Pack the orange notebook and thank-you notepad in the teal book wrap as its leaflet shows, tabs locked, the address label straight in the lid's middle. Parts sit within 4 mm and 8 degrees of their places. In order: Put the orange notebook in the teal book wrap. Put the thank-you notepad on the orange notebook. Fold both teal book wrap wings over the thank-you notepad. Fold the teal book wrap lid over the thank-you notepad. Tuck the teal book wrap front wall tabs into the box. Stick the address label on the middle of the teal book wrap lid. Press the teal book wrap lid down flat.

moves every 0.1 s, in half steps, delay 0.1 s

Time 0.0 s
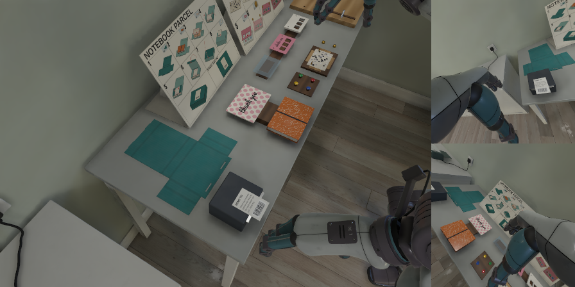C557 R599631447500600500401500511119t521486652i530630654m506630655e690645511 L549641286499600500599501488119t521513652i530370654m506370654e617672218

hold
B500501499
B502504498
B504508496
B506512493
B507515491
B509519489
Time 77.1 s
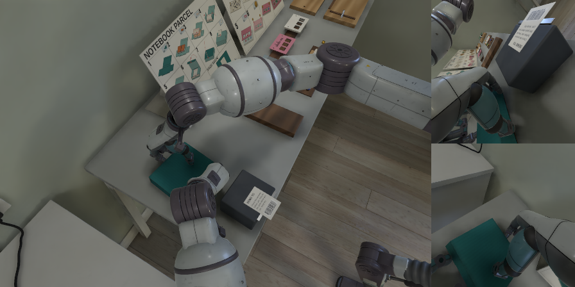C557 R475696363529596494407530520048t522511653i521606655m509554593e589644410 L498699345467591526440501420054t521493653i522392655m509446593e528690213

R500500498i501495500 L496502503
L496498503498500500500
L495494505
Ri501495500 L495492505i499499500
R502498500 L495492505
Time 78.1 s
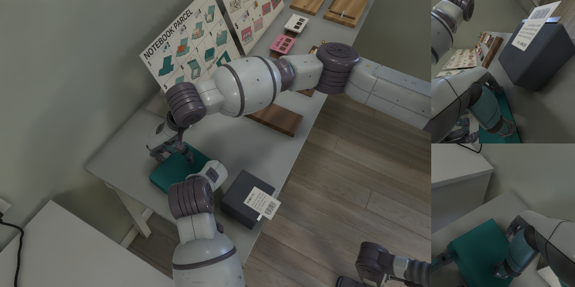C557 R475696363529596494407530520048t522511653i521606654m509554593e589643410 L496698346467591525439500421056t522493653i522389654m509446593e527689215

Li499502500
hold
R502500498i502491500 L496500503t498500500
R504500497 L493498505
R505500495500500502500 L489498508i499502501
R507502495 L489496508t497499501
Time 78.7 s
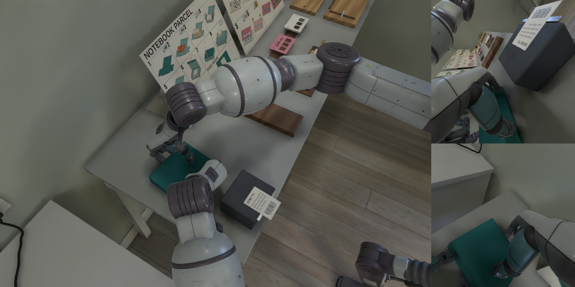C557 R475695363529596494407529520048t522511653i521606654m509554593e589643410 L496698347467591525439500421056t523494653i522390654m509446593e526689216

R507502495500498502500i502489500 L489496506i498502500
R507502495500498502500i502487500 L489498506t495499500i498502500
R507504495501500506500i502486500 L493502505
R507506495501500510500i502485500 L494504503t494499500
R507508495502498514500i502484500 L496508503t493499500
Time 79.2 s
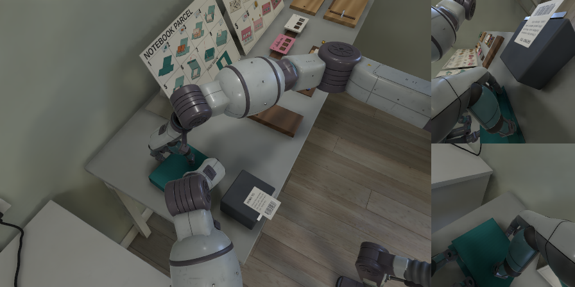C557 R476696362524597495405524521049t522511653i521608654m509554593e591644412 L495698347467591525439500421055t524493654i522391655m509446593e526688217

R507508495502498514500i502483500 L496510501i497502499
R506508497502498512500 L496512501t493499499
R504506497501498508500i503483500 L496512501
R504504497501498504500i503483500 L496510501i499502500
Ri503483500
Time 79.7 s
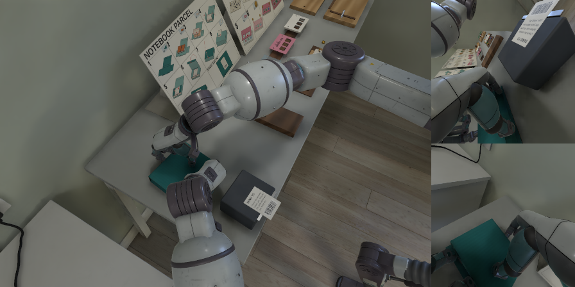C557 R476697363514599497403514521049t522510653i521606654m509554593e595647416 L495699347467591525439500420054t521493653i520391654m509446593e527689216

Rt499502500
Ri503483500
Rt499502500i500499500 Li500501500
Rt499500500i500501500
Rt499494501i500506501
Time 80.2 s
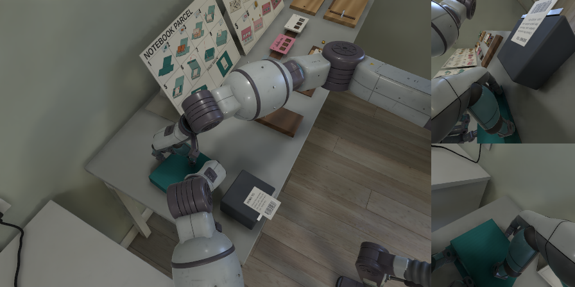C557 R476697363514599497403514522050t522511653i521608655m509554593e595647416 L495700347467591525440500420054t521493653i520392654m509446593e527689216

Rt500486501i501510501 Lt496500500i500501501
Rt500481500i501517499 Li501500501
Rt501488499i501511498
Rt501492499i501509498 Lt500500499
Rt500493498i500504499 Li500499500
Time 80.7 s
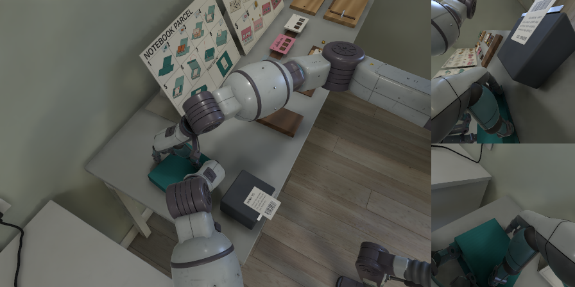C557 R476697362513599497403514521077t522492653i522626654m509554593e595647416 L495700347467591525440500420054t518493653i521392655m509446593e527689216

Lt501500500
Lt503501500i500499499
R500498500t500504501 Lt503500501
R499474504t500508502i500497501
R498438512500498500500t500511502i500493502e497462505
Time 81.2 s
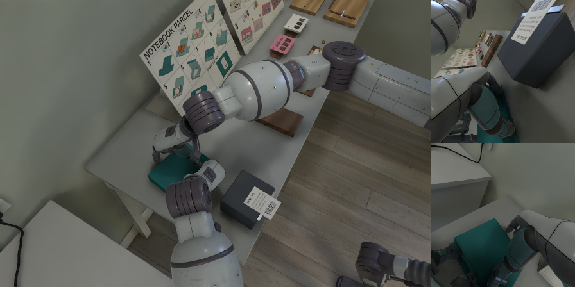C557 R476697362513599498403514521083t521488652i522629653m509554593e595647416 L495700347467591525439500420055t521493653i521391654m509446593e527689216

R516426530504494497500t500511501i500490502 L493498509500496500500
R549442549507488495500t500508500i500490501 L483498523500492500500
R570458565509484493500i500490500 L476500532500488502500
R575462570509484491500t500499499i500490499 L475500536500486502500
R576464566510482488500t500488499i500490500e557470544 L475498534500488500500
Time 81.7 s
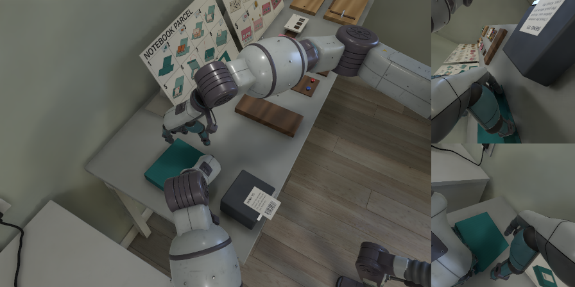C557 R487681374516599505402516512061t522502654i522613655m509554593e602639423 L491700352465591523445500417055t521493653i522391654m509446593e526689220

R577464562510482488500i500491500e559464542 L474498530500488500500
R579468547512478488500i500490500 L487488520500492502500
R579472529516474486500i500490500 L503474506500496502500
R576480505518470485500i500489500 L511466494
R568486484520470485500i501489500 L513466490i500502501
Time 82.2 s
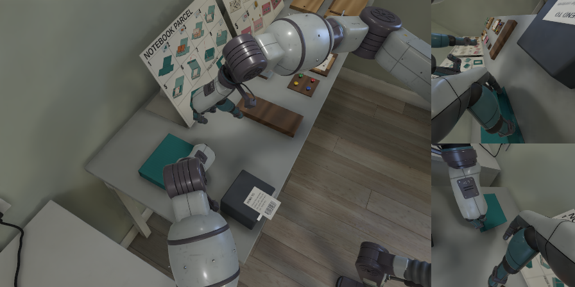C557 R508673387523595521403525495065t522490653i522596655m509554593e618632434 L488696357463591520451500413054t521493653i521391654m509446593e524687227

R563494471520470485500i501489500 L500468484501502496500t500497500i500506500
R558498465518470485500i501490500e498478498 L478470475504504487500t500495499i500509494
R557498464518470485500i500495500e498478498 L465474469506504483500t500491493i501510487
R557498462520470485500t500501500i500498500e495480497 L463474467506504483500t502489485i503509484
R557498460518470485500t500507501i501496499m500500499e491480493 L460476477506502483500t503490482i503508487
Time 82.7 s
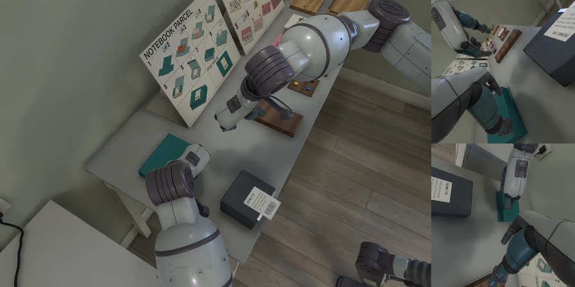C557 R525671380525586545412539474058t522490653i523582655m509554593e622627436 L484688351472593524449507414039t522484649i523404645m509446593e523685224

R554496456518470485500t499502500i500498500m500501500 L456482490507498481500t502494487i502508493
R552500452518470485500t500503500i500498500 L458492506508494483500t500493494i501509498
R547500449518470485500t500505499 L460500520506490487500t499492498i501510500
R547498445518470485500t500509500 L465502527507488489500t500491500i501505501
R544498441520470485500t500510500e460478475 L467502527507488489500t500493500i500505500
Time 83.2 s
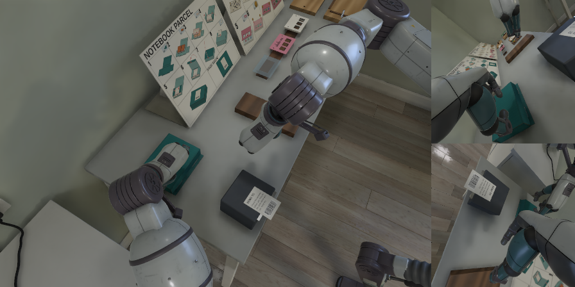C557 R539670369518573565427555459048t522498653i523580655m509555593e618622434 L474685352485594529455520413018t524471633i526418635m509446593e522682228

R542498437520470485500t500510500e455468470 L467502527507488489500t500493500
R537498432518470487500t500511500e452446460 L465504527508488489500t500502499i500503499m500500499
R534498428518470487500t500511500e449436455 L468502529508488489500t500504500i500501500m500499500
R534498426518470487500t500511500e448422445 L468504529507488491500t500501500m500499500
R531498423518472485500t500511500e442424436 L468502529507486491500t500497500m500500501
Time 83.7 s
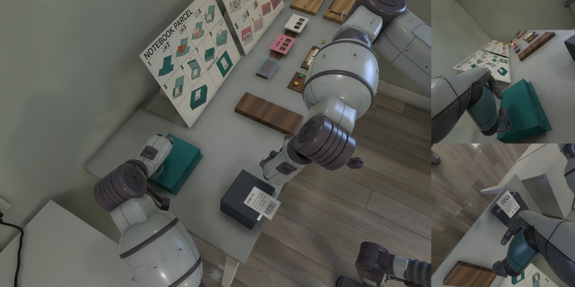C557 R549669352504558581448571452032t522515653i523580655m509555593e606611425 L466686360493594534467530411014t524468633i526422635m509445593e521682237

R529496421516472486500t500511500e443420423 L467504527508486489500t500495500
R527498419516470486500t500511500e442434417 L467506527508488489500t501497499i501503499m500501499
R525496418516470488500t500511500e439454414 L468502529507488491500t500501500i500499500m500500499
R525502420518470487500t500502500i500499500e435480414 L468504529507488491500t500499500
R521502424518470487500t500506498i501492498m500499498e439488414 L468502529509488491500
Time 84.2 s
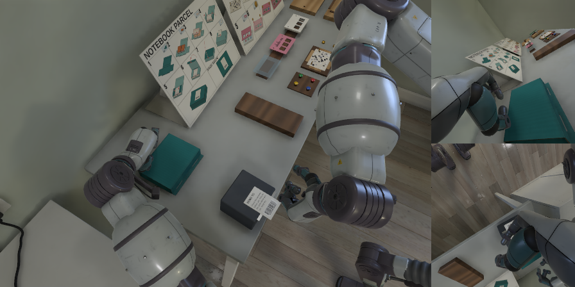C557 R556667331486544589471584454015t522532654i523580655m509555593e590593404 L457686368499592540481539410010t524464633i526422635m509446592e521681245

R516510431516472488500t500502500i499500500m500499500e446494417 L467504527507486489500
R511516438518472487500t500504500i500502501e450498420 L468504529507486489500
R505524451518470487500t499500501m500500501e458506429 L477502520
R501534462518470487500t500505499i501495499m500500499e464508434 L491502509502496500500
R492544475518470487500t500502500i500501500m500501500
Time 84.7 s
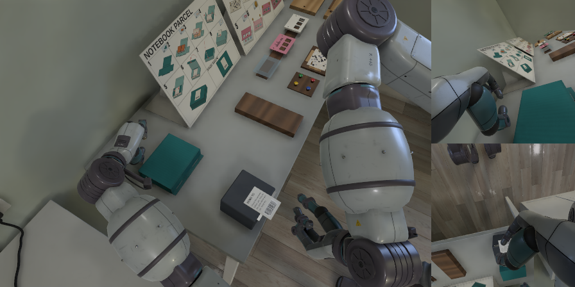C557 R558671315466531589493593465011t522535653i524579655m509554593e575592382 L450687375504589544493545411009t524463633i526421635m509446592e521678254

R486554484518470487500t500501500
R480560491516470488500
R481562495516470488500e478538471
R485544496513478492500e482538488
R494518499504490497500
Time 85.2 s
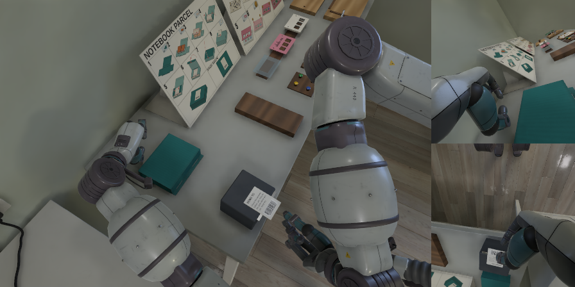C557 R553685311445521581511598482010t522537653i524579655m509555593e568598370 L450687375503589545493545411009t524463633i526421635m509446592e522679254

hold
hold
hold
hold
hold
R502498498
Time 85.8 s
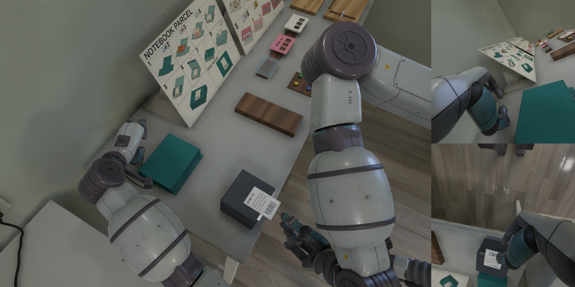C557 R552686311444521580512598483010t522537653i524580655m509555593e567601370 L450687375503589545493545411009t524463633i526421635m509446592e522678254

hold
hold
hold
R494508515500498500500
R488514528
R484512533500498500500
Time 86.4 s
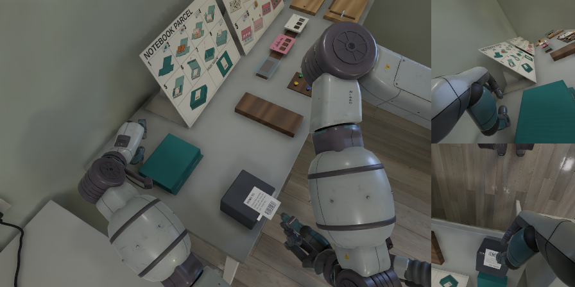C557 R552687312443521579512598483010t522537653i524580655m509555593e567601371 L450687375503589545493545411009t524463633i526421635m509446592e522678254

R484506529
R483502525
R485500520
R492500513
hold
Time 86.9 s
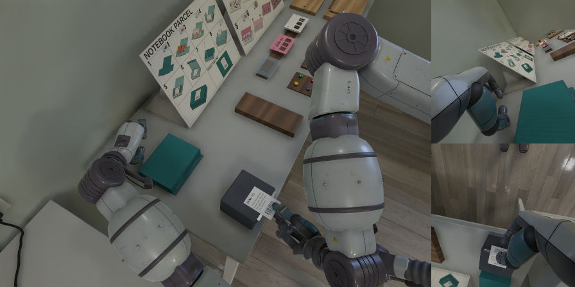C557 R548689319442521579512598483010t522537653i524580655m509555593e570601378 L450687375503589545493545411009t524463633i526421635m509446592e522678254

hold
Rt500501500i500498500
Rt499505500i500495500
Ri500494500
Rt500504500i501494500
Rt501504500i501494500
